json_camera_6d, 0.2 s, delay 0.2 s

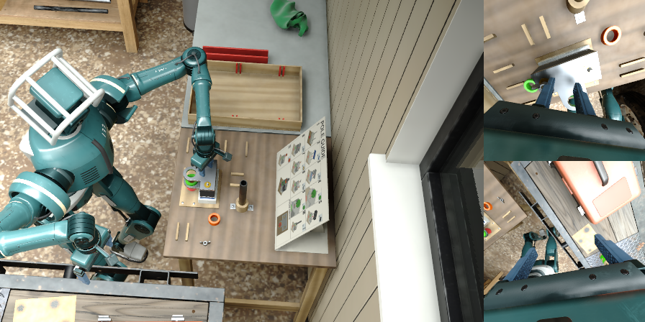R -397 277 1542, -4 54 84, -39 77 -51, 110. L -130 29 2045, -3 54 84, -58 68 -45, 36. Base. Camera 1871, 4 -54 -84
{"right": {"position": [-0.397, 0.277, 1.542], "rotation": [0.918, 0.350, -0.185, -0.394, 0.766, -0.509], "gripper": 0.110}, "left": {"position": [-0.130, 0.029, 2.045], "rotation": [0.813, 0.504, -0.290, -0.581, 0.676, -0.453], "gripper": 0.036}, "base": [0.000, 0.000, 0.000]}

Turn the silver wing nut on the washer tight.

{"right": {"position": [-0.397, 0.277, 1.542], "rotation": [0.918, 0.350, -0.185, -0.394, 0.766, -0.509], "gripper": 0.110}, "left": {"position": [-0.144, 0.014, 2.055], "rotation": [0.963, 0.243, -0.116, -0.267, 0.808, -0.525], "gripper": 0.036}, "base": [0.000, 0.000, 0.000]}
